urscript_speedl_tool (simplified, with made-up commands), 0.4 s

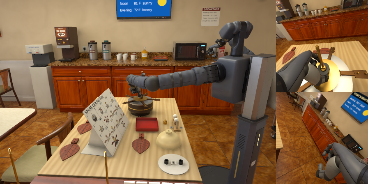R 675 263 1798, -9 98 15, -53 -17 83, 16, tips 18 25 107, 17 69 108, 7 44 74, -10 40 66, -22 39 60. L 10 523 1486, 43 89 14, 31 0 -95, 25, tips 17 -19 125, 16 -73 125, 7 -45 63, -10 -42 56, -22 -42 51. Base. Camera 1437, 0 32 95, 100 1 0

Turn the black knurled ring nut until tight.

right: speedl(in_tool([0.000, 0.000, 0.000, 0.00, 0.00, 0.00]), a=5)
right: rq_move(211)
right: set_thumb([0.000, 0.000, 0.000])
right: set_index([0.000, 0.000, 0.000])
right: set_middle([0.000, 0.000, 0.000])
right: set_ring([0.000, 0.000, 0.000])
right: set_little([0.000, 0.000, 0.000])
left: speedl(in_tool([0.001, -0.005, 0.003, -0.47, -0.01, 0.92]), a=5)
left: rq_move(229)
left: set_thumb([0.000, 0.000, 0.000])
left: set_index([0.000, 0.000, 0.000])
left: set_middle([0.000, 0.000, 0.000])
left: set_ring([0.000, 0.000, 0.000])
left: set_little([0.000, 0.000, 0.000])
set_base([0.000, 0.000, 0.000])
